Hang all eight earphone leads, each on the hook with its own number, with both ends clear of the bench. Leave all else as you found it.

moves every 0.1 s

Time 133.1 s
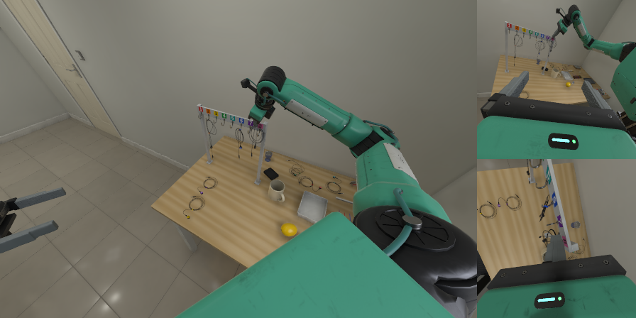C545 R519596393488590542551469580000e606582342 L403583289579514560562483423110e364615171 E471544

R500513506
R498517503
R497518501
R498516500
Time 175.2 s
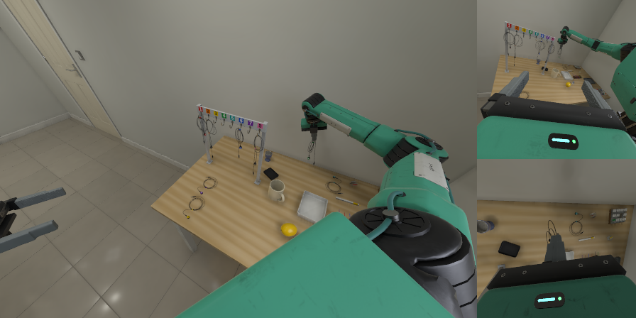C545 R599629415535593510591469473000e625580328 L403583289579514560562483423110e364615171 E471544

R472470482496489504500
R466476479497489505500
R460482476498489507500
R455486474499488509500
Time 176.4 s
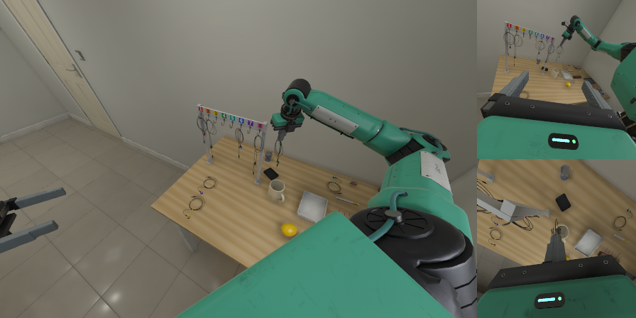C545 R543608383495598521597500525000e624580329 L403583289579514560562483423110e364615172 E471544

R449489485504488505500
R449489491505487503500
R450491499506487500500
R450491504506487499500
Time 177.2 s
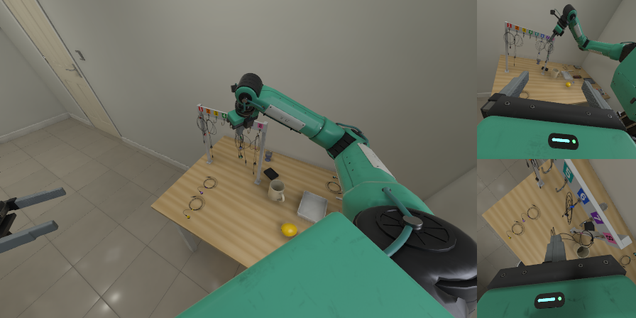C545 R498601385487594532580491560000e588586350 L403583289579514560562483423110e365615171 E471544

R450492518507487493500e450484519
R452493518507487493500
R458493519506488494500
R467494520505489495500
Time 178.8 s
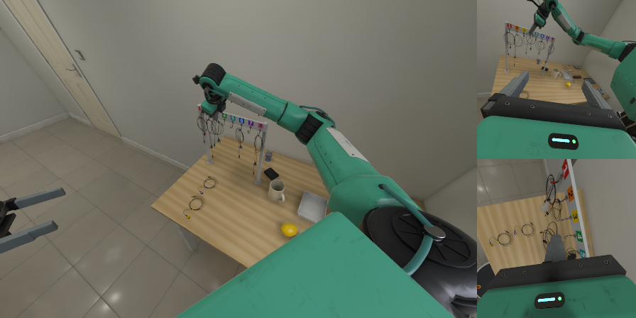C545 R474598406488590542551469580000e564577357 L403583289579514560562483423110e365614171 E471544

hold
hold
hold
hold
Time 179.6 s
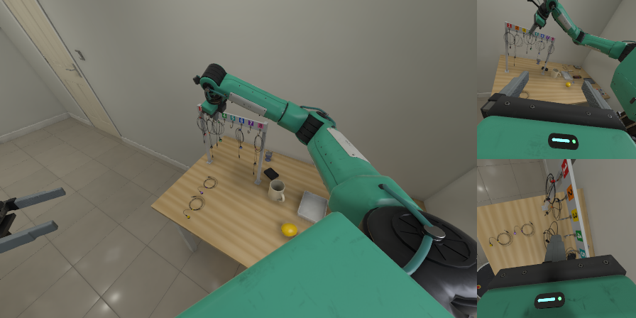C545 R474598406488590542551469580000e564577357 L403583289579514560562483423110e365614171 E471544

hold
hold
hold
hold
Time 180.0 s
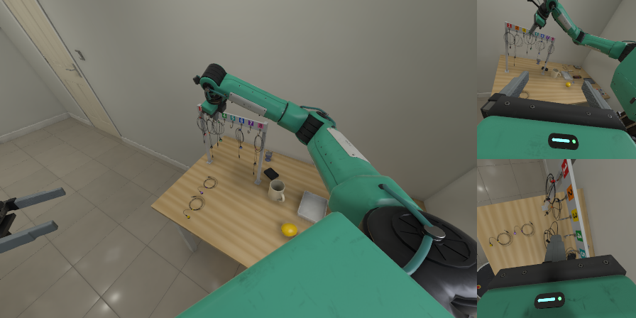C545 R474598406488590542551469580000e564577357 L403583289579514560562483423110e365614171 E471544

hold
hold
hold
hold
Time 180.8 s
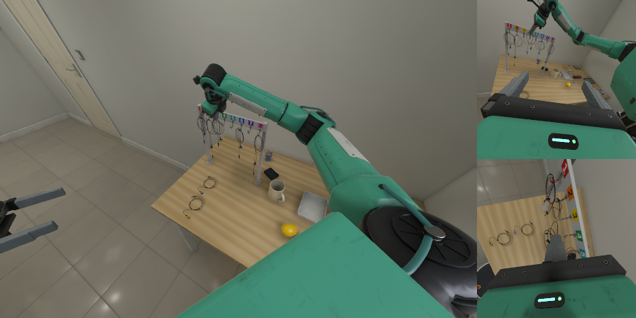C545 R474598406488590542551469580000e564577357 L403583289579514560562483423110e365614171 E471544

R507491504
R509490509501500500500
R510492513
R509496515
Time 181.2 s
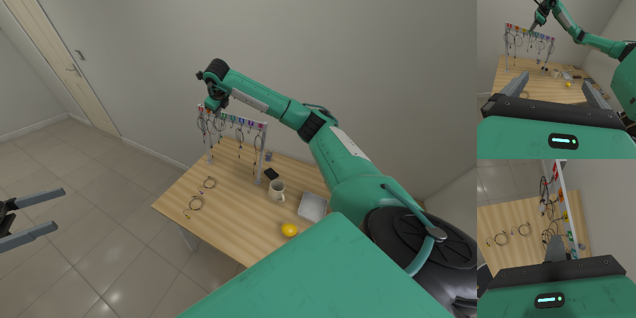C545 R477594410488590543551469580000e566575357 L403583289579514560562483423110e365614171 E471544

R507501515
R503509511
R499515507
R496518504
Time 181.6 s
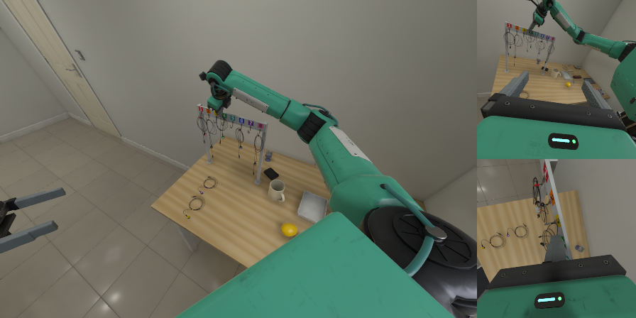C545 R478598416488590542551469580000e565576357 L403583289579514560562483423110e365614171 E471544

R495518502
R497517501
R499515500
R501511499500499500500
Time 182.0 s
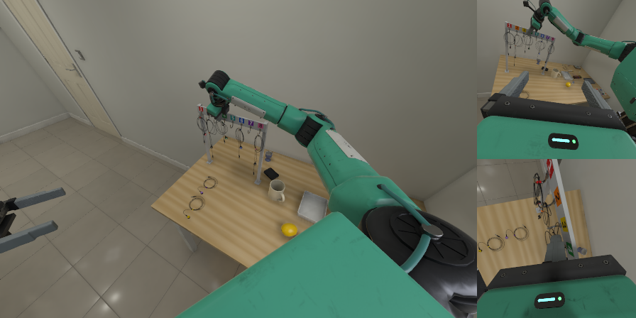C545 R476606417489590542551469580000e565579356 L404583289579514560562483423110e365614171 E471544

R501506499500499500510
R501502499500500500509
hold
hold
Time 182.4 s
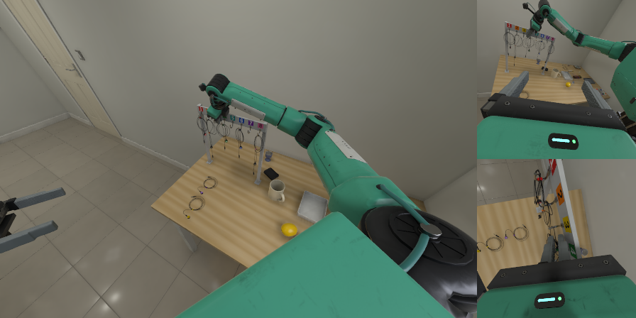C545 R476608417488590542551469580008e565580356 L403583289579514560562483423110e365614171 E471544

hold
hold
hold
hold
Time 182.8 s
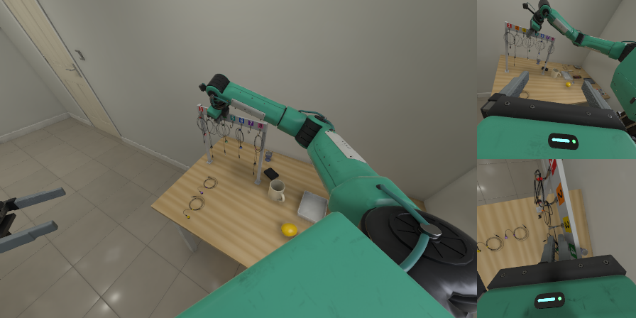C545 R476608417488590542551469580008e565580356 L403583289579514560562483423110e365614171 E471544

hold
hold
hold
hold
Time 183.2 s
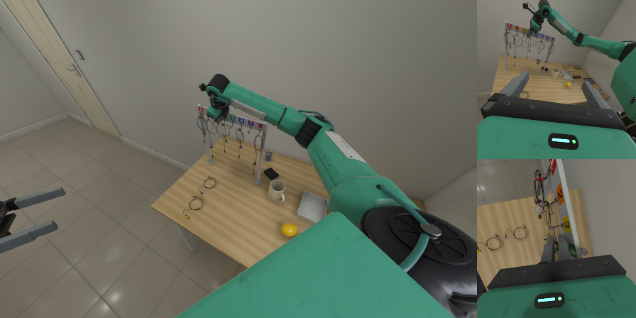C545 R476608417488590542551469580008e565580356 L403583289579514560562483423110e365614171 E471544

hold
hold
hold
hold
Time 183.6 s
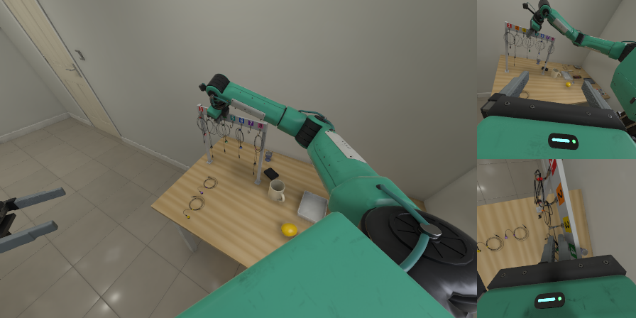C545 R476608417488590542551469580008e565580356 L403583289579514560562483423110e365614171 E471544

hold
hold
hold
hold
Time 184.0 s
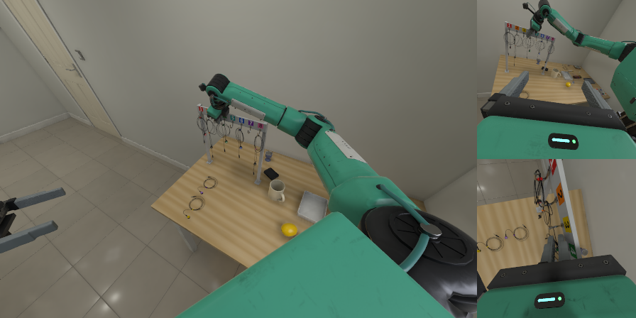C545 R476608417488590542551469580008e565580356 L403583289579514560562483423110e365614171 E471544

hold
hold
hold
hold
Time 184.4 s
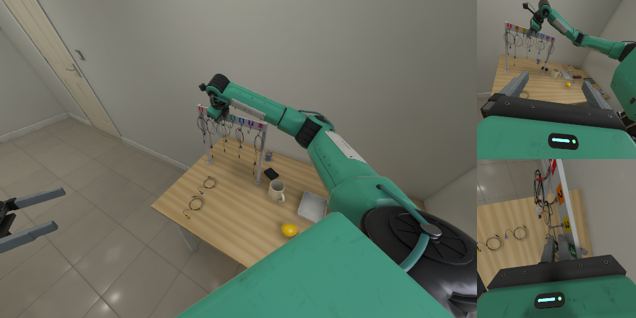C545 R476608417488590542551469580008e565580356 L403583289579514560562483423110e365614171 E471544

hold
hold
hold
hold
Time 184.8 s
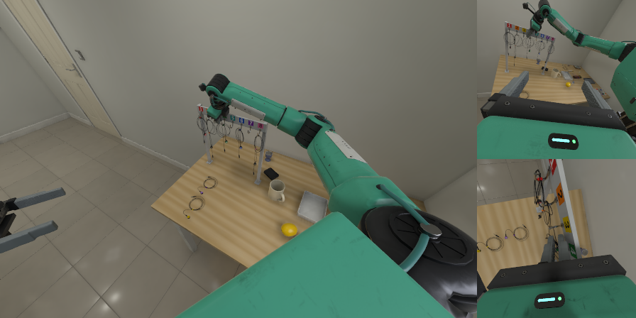C545 R476608417488590542551469580008e565580356 L403583289579514560562483423110e365614171 E471544

hold
hold
hold
hold
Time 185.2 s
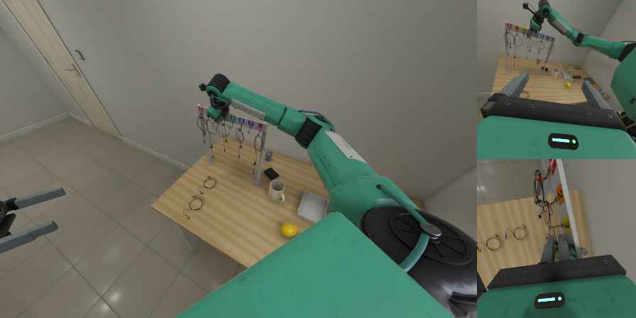C545 R476608417488590542551469580008e565580356 L403583289579514560562483423110e365614171 E471544

hold
hold
hold
hold
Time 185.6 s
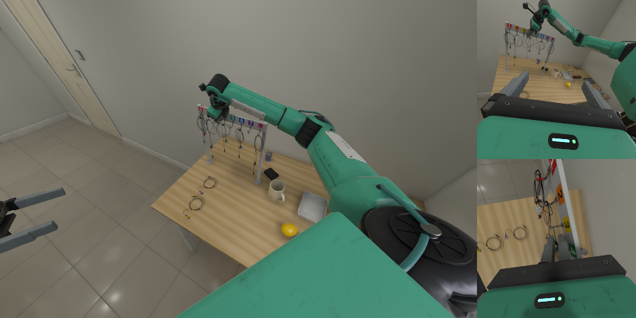C545 R476608417488590542551469580008e565580356 L403583289579514560562483423110e365614171 E471544

hold
R498498494
R494496488500500500516
R487493478
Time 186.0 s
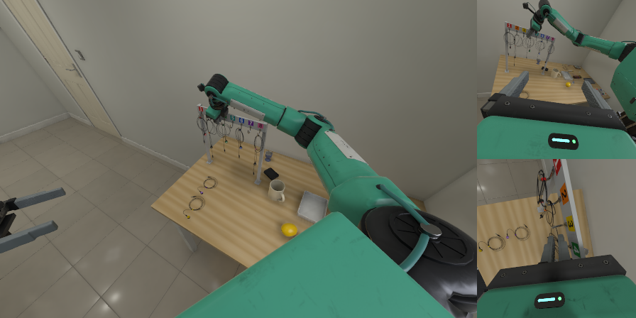C545 R475607414488590542551469580008e564580356 L403583289579514560562483423110e365614171 E471544

R482493470
R480500468500500501500
R482510471499499502500
R486527477497498503500
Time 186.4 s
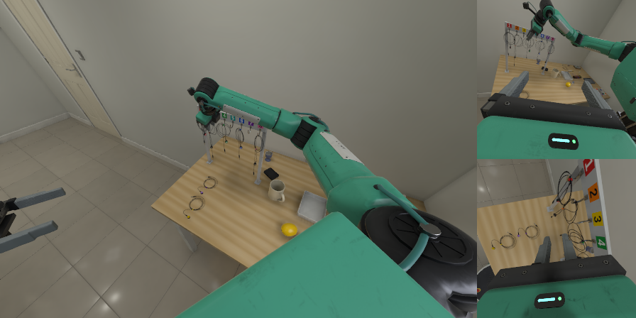C545 R467608402487590542551470581024e561582356 L404583289579514560562483423110e365615171 E471544

R489540482496498503500
R491549485496498504500
R491551486496497504500
R492552486496497504500
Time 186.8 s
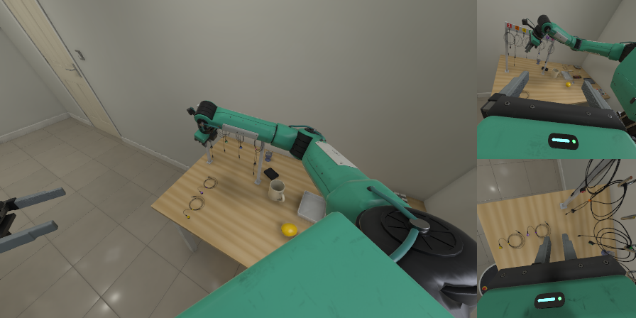C545 R462628395481592536549477584024e561592354 L403583289579514560562483423110e365614171 E471544

R491551486496497504500
R492552486496497505500
R492552486496497505500
R492552486496497504500
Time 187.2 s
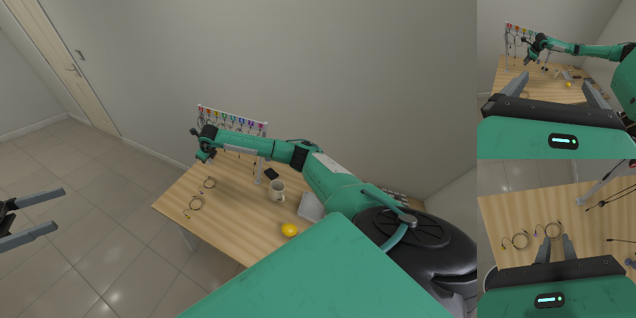C545 R458651389474592529547486587024e562604349 L403583289579514560562483423110e365614171 E471544

R492551487496497504500
R494548489497498504500
R495544492497498504500
R497543494497497504500
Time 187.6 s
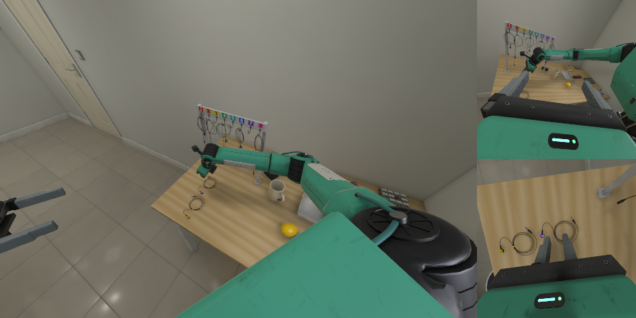C545 R455672384468592523545493589024e561613345 L403583289579514560562483423110e365614171 E471544

R498540496497498504500
R499537497498498503500
R500532499498498503500
R501524499
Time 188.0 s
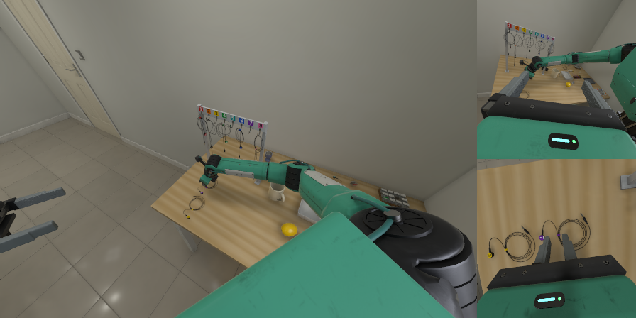C545 R454689383464591518542499591024e559620340 L403583289579514560562483423110e365614171 E471544

R501514499499500502500
R501506499
hold
hold
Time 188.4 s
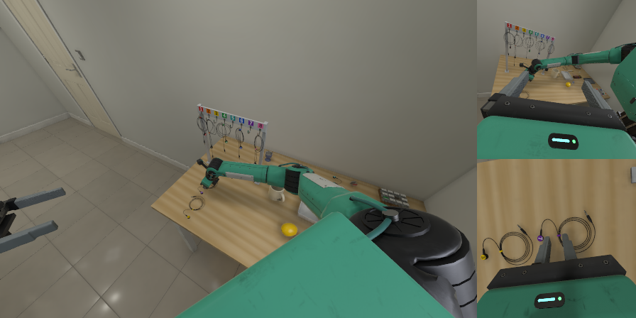C545 R454693383462591517542500591024e558621339 L403583289579514560562483423110e365615171 E471544

hold
hold
R501498500
hold
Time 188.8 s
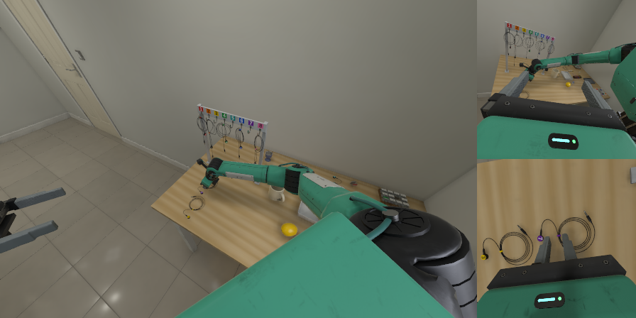C545 R454693383462591517542500591024e558621339 L403583289579514560562483423110e365615171 E471544

hold
hold
R500503501
R498508503500499500500
R498511503
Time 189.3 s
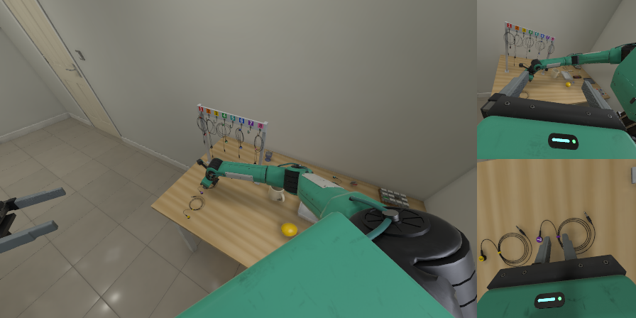C545 R453695384462591517542500591024e557622339 L403583289579514560562483423110e365615171 E471544

R499511503
R500508501
R500505500501500500500
R501504500
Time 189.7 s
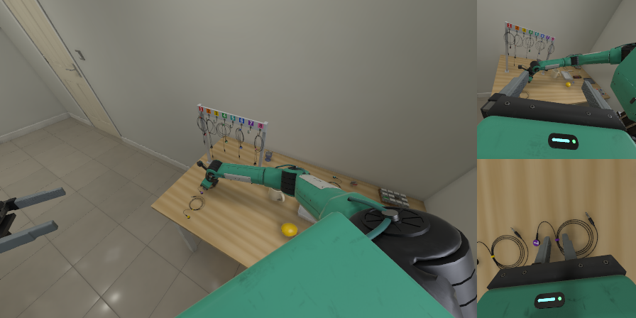C545 R453699385462591517541500591024e555623338 L403583289579514560562483423110e365614171 E471544

R501503499
R501503499
R501504499
R501505499
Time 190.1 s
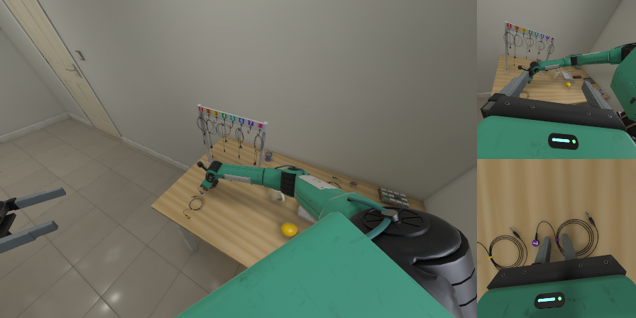C545 R452700385462591518542500591024e554623338 L403583289579514560562483423110e365615172 E471544

R501504499
hold
hold
R501504499500500499476
R501503499
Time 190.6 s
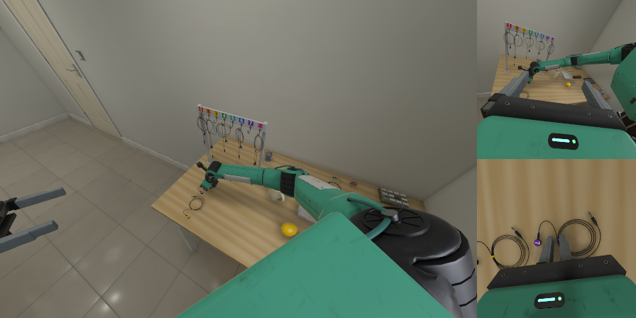C545 R452700384462591517541501591002e554623339 L403583289579514560562483423110e365615172 E471544

hold
hold
hold
hold
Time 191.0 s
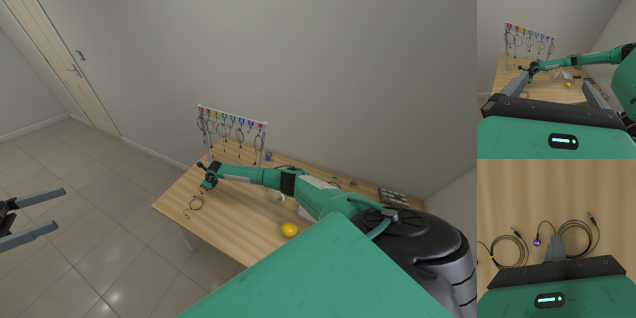C545 R452700385462591517541500591000e554623339 L403583289579514560562483423110e365615172 E471544

hold
hold
R502494501
R502487501
R501477500
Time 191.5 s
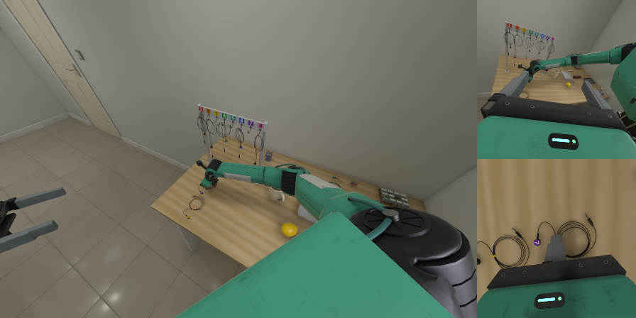C545 R453696384463591517541500591000e555622339 L403583289579514560562483423110e365615171 E471544

R502467499
R502459499501501499500
R501455499
R502451500502502498500
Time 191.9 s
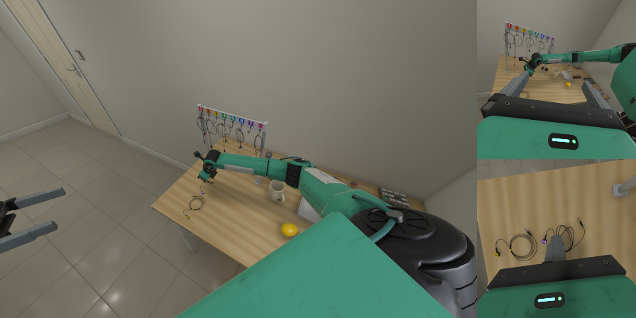C545 R453678385464591519542498591000e559617343 L403583289579514560562483423110e365614171 E471544

R502448500503502497500
R502447500503502497500
R502446500502502497500
R505449499502502497500
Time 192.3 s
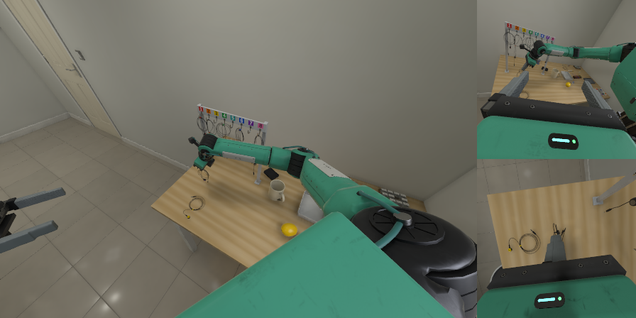C545 R453655385469592524545492589000e560608347 L403583289579514560562483423110e365615171 E471544

R508450499503502497500
R514452498503502497500
R519454497502502497500
R525457496502503497500
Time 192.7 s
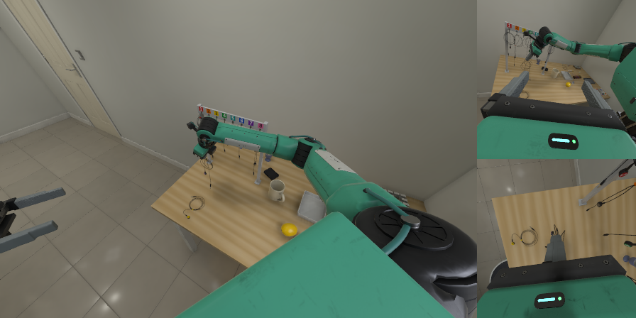C545 R460635384473592529547486587000e563599351 L403583289579514560562483423110e365615171 E471544

R529459496503502497500
R534462495503502497500
R538464494502502497500
R541464494502502497500
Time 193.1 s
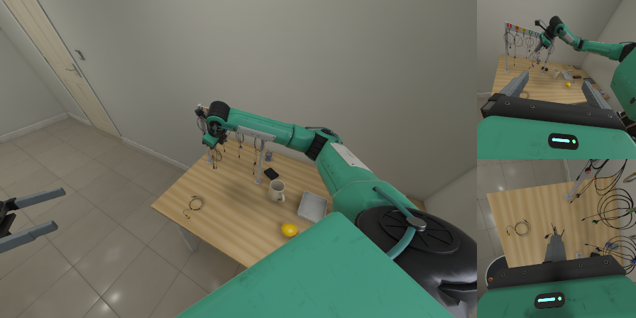C545 R474618382478592534549480585000e574591352 L403583289579514560562483423110e365615171 E471544

R541466493502502497500
R542465494502502497500
R541467494502502497500
R538470498502502497500
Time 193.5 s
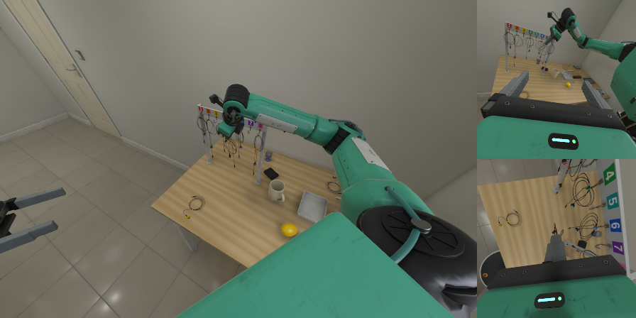C545 R492604380483591538550475583000e587583351 L403583289579514560562483423110e365615171 E471544

R533475502502502497500
R528481509502502497500
R523488514502502498500
R517494517502501498500
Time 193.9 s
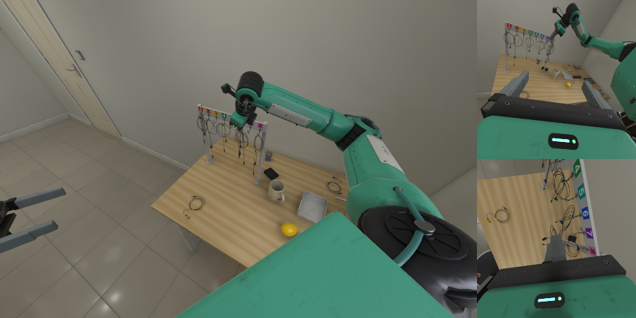C545 R503597385487590542552470580000e595579349 L403583289579514560562483423110e365615171 E471544

R513498516
R508499512
R505499507
R503499502501501500500
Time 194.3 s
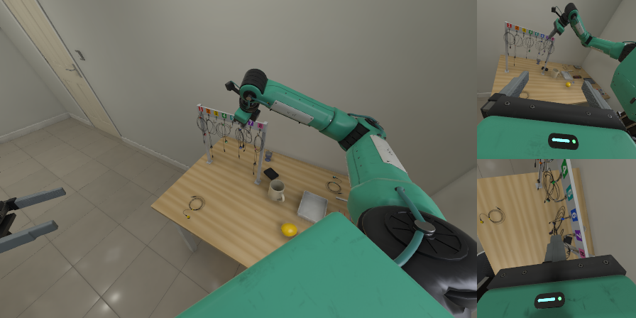C545 R505597390488590542551469580000e597578348 L403583289579514560562483423110e365615171 E471544

R501499500
hold
hold
hold
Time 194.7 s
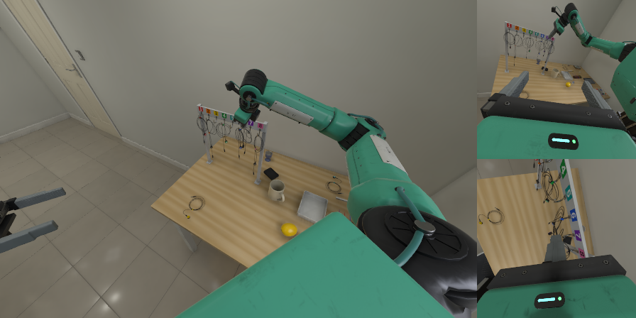C545 R505597390488590543552469580000e597578348 L403583289579514560562483423110e365615171 E471544

hold
hold
hold
R500499498
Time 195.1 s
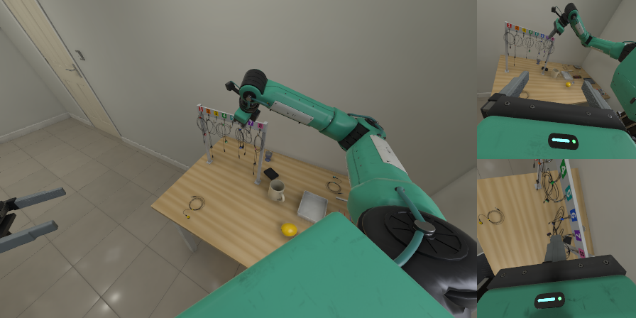C545 R505597390488590543552469580000e597578348 L403583289579514560562483423110e365615171 E471544

hold
hold
hold
hold
